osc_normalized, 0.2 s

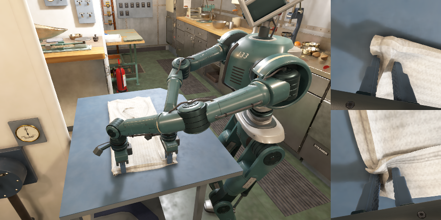R 407 155 837, 0 1 -100, 23 -97 -1, 20. L 602 197 837, 0 0 -100, 24 -97 0, 21. Base. Camera 457 805 1490, -5 -85 -52, -100 6 0

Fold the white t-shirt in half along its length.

[0.003, -0.009, -0.002, -0.012, -0.008, 0.001, 0.71, 0.002, -0.014, 0.000, 0.001, -0.009, 0.000, 0.70, 0.000, 0.000, 0.000]
